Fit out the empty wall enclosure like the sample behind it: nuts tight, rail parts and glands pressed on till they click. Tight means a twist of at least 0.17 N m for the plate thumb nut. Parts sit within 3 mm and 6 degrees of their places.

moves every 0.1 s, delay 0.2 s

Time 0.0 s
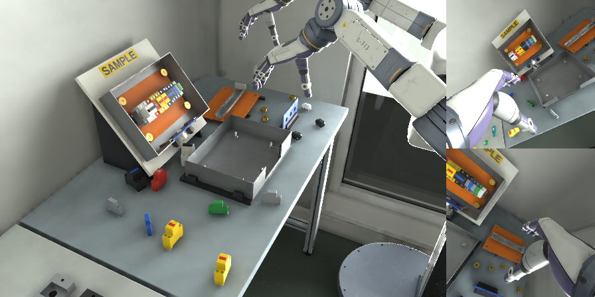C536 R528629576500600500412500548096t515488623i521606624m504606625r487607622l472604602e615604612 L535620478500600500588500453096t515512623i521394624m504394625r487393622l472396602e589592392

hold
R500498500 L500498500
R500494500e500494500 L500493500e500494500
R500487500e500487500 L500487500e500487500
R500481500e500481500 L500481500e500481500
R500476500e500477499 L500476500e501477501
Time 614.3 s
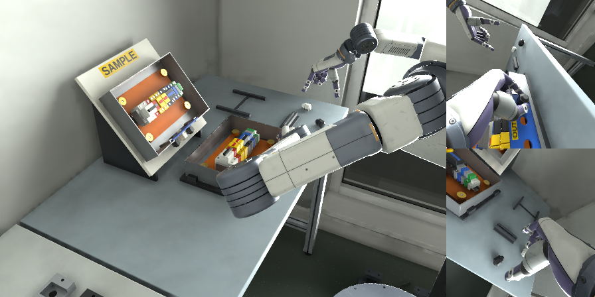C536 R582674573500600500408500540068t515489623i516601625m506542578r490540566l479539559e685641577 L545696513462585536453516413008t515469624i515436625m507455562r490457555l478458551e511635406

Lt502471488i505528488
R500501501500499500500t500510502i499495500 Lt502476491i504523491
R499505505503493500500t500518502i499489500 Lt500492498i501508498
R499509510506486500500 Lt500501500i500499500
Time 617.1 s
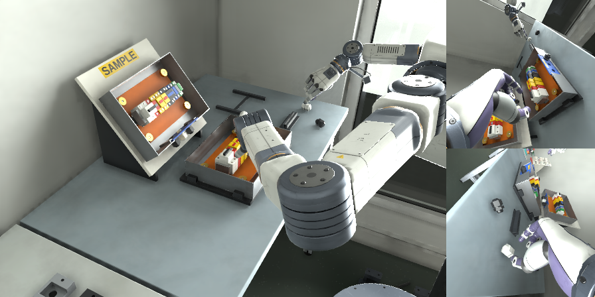C536 R580697600452586520440484422020t515522624i515572625m506543575r490540566l478539559e686643575 L512661474463585536452516413020t515477624i515428625m507456574r490460566l479461560e531602359

R500502501500499500500
R500505502
R500512502500499499500e495502500
R500518501e495504499
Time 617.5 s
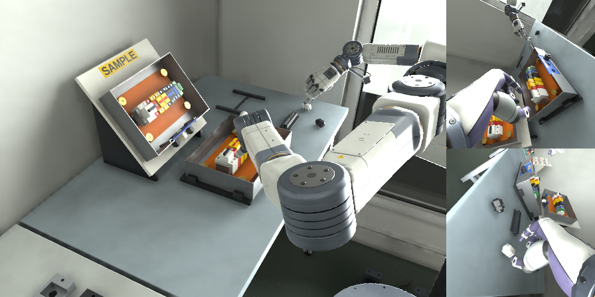C536 R580698600452585519441484421020t515522624i515572625m506543575r490540566l478539559e686644575 L512661474463585536452516413020t515477624i515428625m507456574r490460566l479461560e531602359

R500516501
R500511500
hold
hold
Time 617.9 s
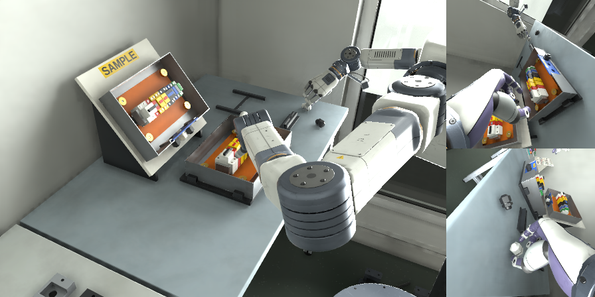C536 R580704600452586519441485421020t515522624i515572625m506543575r490540566l478539559e684645575 L512661474463585536452516413020t515477624i515428625m507456574r490460566l479461560e531602359

R501501500
hold
Rt500505500i500495500
Rt501510501i501489501
Rt501507501i501492501
Rt501508498i501492498m500500499r500500499l501501499
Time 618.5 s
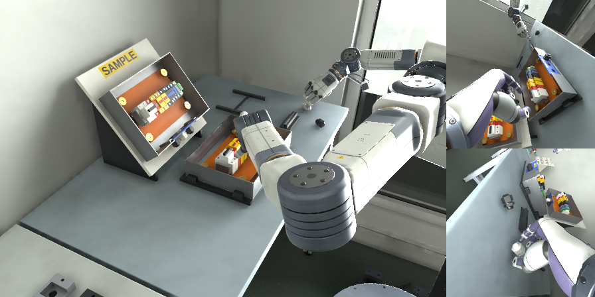C536 R580704600452586519441485421016t514525624i515569625m506543575r490540566l478539559e684646574 L512661474463585536452516413020t515477624i515428625m507456574r490460566l479461560e531602359

Rt503519493i503481492m500500497r500500497l501501498
Rt503523491i503478490l501500497
R499497500t502515495i502485495m500500497r500500497l501500497
R499481499502499499500t501511497i502488496m500500497r500500497
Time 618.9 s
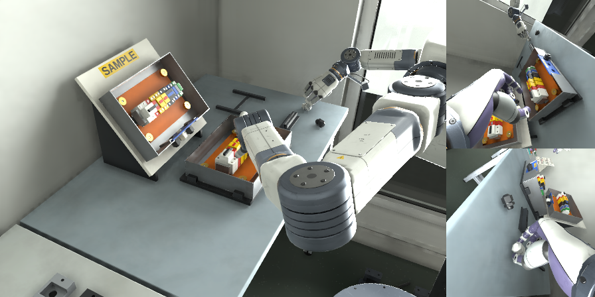C536 R580704600452586519441485421009t515530624i516565625m506544573r490540564l479539558e684646574 L512661474463585536452516413020t515477624i515428625m507456574r490460566l479461560e531602359

R498463496504499498500m500500497r500500497l500500498
R495455485505499497500t501512497m500500497r500500497l500500498
R490457472506498496500m500500497r500500497l500500498
R486468460506498496500
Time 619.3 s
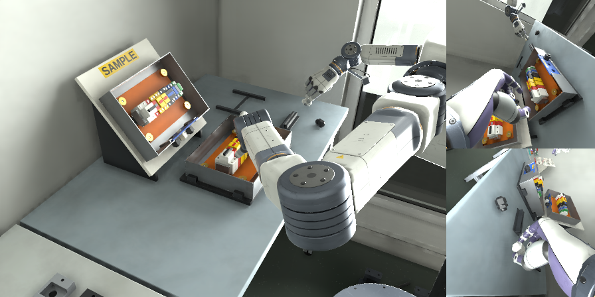C536 R580697600454586521441488420009t515530624i516565625m506544569r490540561l479539555e686642576 L512661474463585536452516413020t515477624i515428625m507456574r490460566l479461560e531602359

R482479452506498496500m500500497r500501498l500501498e493489507
R481487448506498496500e485496505
R480490446506498496500m500500497r500501498
R481492445505499495500
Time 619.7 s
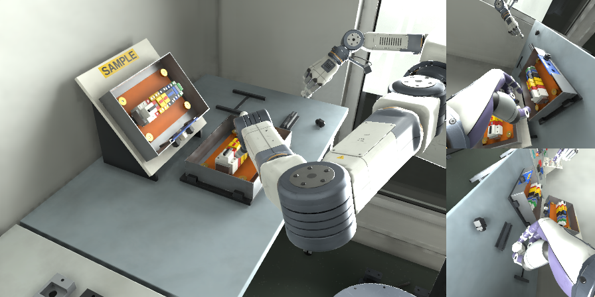C536 R575683584458586528443499418010t514530624i516565625m506544566r490540558l479540553e686636579 L512661474463585536452516413020t515477624i515428625m507456574r490460566l479461560e531602359

R481492446506499496500t502512496m500501499r499501499l500501499
R480491446506498496500
R480491445506498496500
R480491445506498496500t502512497r500502499l500501500
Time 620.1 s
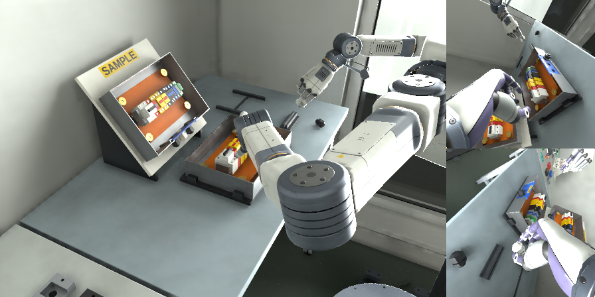C536 R566679562463586535445510417010t514530624i516565625m506544563r490541557l478541551e675638580 L512661474463585536452516413020t515477624i515428625m507456574r490460566l479461560e531602359

R481492445507498496500
R481492446507499496500
R481492446507499496500
R481492446506498496500
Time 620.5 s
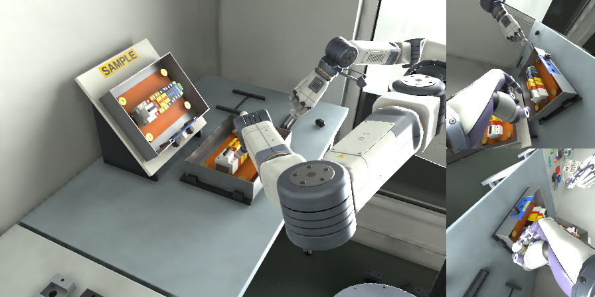C536 R558675539467585542448521417010t515530623i516565625m506545563r490543556l478542551e654644577 L512661474463585536452515413020t515477624i515428625m507456574r490460566l479461560e531602359

R480494446506498496500
R481505448507498496500
R483518451507498496500
R489535465507498496500
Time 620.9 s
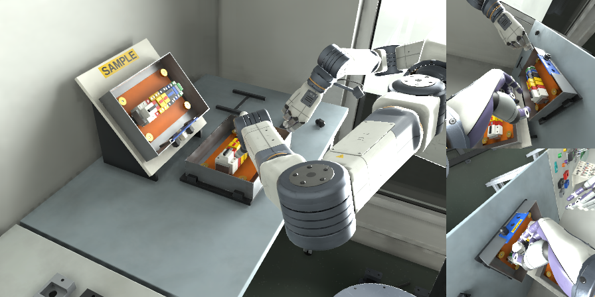C536 R548672514471582550452533419010t515530623i516565625m506545563r490543556l478542551e623646564 L512661474463585536452515413020t515477624i515428625m507456574r490460566l479461560e531602359

R494547480506498497500t503515495i502484495
R498549492505498497500t503519494i502481494
R500542498504499498500t503522492i503478492
R500525500502499499500t503524491i504475490
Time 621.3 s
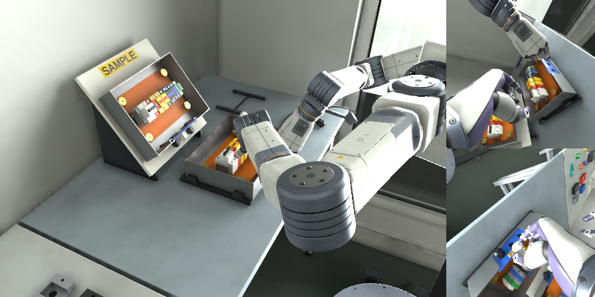C536 R544685502475578557456543421010t515530623i516565625m506545563r490543556l478542551e616649555 L512661474463585536452516413020t515477624i515428625m507456574r490460566l479461560e531602359

R500508500t503527489i505472488
Rt503525490i505473489m500500499
Rt502517494i503481493m500501499
Rt503510498i501487496l500500499
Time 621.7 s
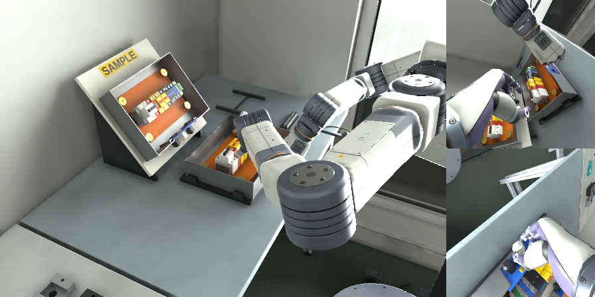C536 R544696501475576560458547422008t515532623i515565625m506545563r490543556l478542551e617653553 L512661474463585536452516413020t515477624i515428625m507456574r490460566l479461560e531602359

R499499502
R497499504500500499500t502511497
R496499505t501514496i501485496l501500501
R495499504
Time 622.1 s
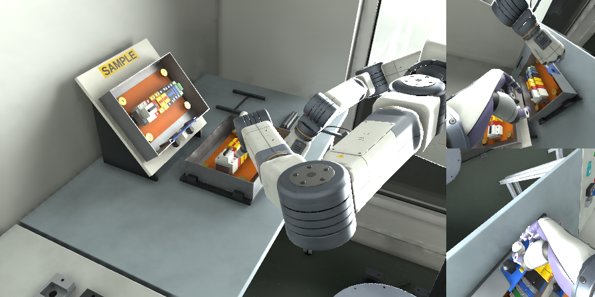C536 R544696502475577559458547422010t515530624i516565625m506546562r490543555l478542550e617653553 L512661474463585536452516413020t515477624i515428625m507456574r490460566l479461560e531602359

R495500503
R495500502
R495500502
R494500503
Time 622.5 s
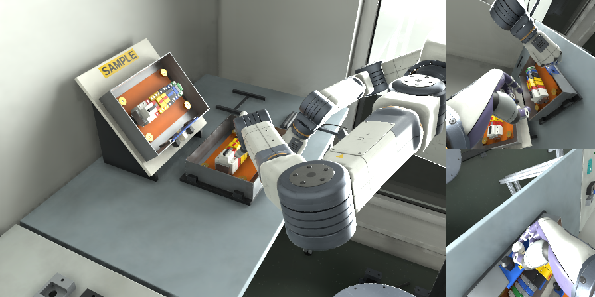C536 R542696503476577559458547422010t515531624i515565625m506546562r490544556l478542551e617652553 L512661474463585536452516413020t515477624i515428625m507456574r490460566l479461560e531602359

R496500503
Rt501515496i503484495
Rt501518494i503480493
Rt502521493i504477491
